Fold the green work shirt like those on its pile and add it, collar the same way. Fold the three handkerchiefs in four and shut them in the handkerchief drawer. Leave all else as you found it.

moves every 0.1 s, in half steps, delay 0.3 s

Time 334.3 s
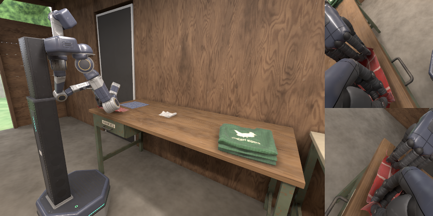C515 R378594591500600500422500562000t516543622i521556625m504555625r488552622l473554609e416566505 L351594612501600500421501562000t516458623i521443625m504443624r488447621l473445609e275566587

R504456506 L504456504
R504454504 L504456504
R504454504 L504454504
R504454502 L504454504500500502500
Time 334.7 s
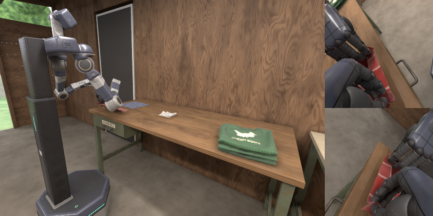C515 R379585592500600500421500562000t516543622i521556625m504555625r488552622l473554609e420563510 L352585614500600500421500562000t516458623i521443625m504443624r488447621l473445609e275563594

R504452502498500502500e525472527 L504452504
R504450502 L504450502498500502500
R504450502498500502500 L504450500e505472538
R502450500496498502500 L502450500498500502500e496462544
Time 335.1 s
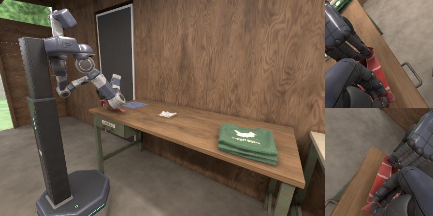C515 R380576593500600500421500562000t516543622i521556625m504555625r488552622l473554609e425558515 L353576615500600500421500562000t516458623i521443625m504443624r488447621l473445609e276559602

R502450500496500502500 L500450500496500502500e492456544
R500450500496500504500 L500450500496500502500e499458540
R500452498496500504500 L500452498496500504500e499458538
R500454496496500504500 L500452496496500504500e495452538
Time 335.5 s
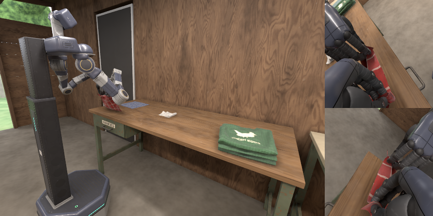C515 R381565594498600498421500561000t516543622i521556625m504555625r488552622l473554609e429552521 L353565615498600498421500562000t516458623i521443625m504443624r488447621l473445609e275551611

R498454494496500504500 L498454496496500504500e497456532
R496454494496500504500 L496456494494500504500e497458528
R496456494496500504500 L496456494494500504500e493452528
R496458494496500504500 L496458494496500504500e497460524
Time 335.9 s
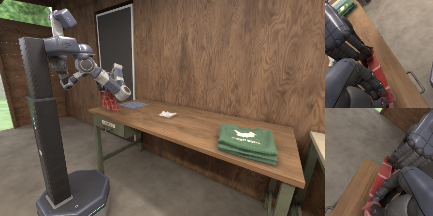C515 R381553594495600494421500562000t516543622i521556625m504555625r488552622l473554609e431547526 L353553615495600495421499562000t516458623i521443625m504443624r488447621l473445609e275541618

R496458492494500504500 L496458492496500504500e503468518
R496462492494500504500 L496460492494500504500e497468516
R496476494 L496476494e498478510
R498492496 Le500492504
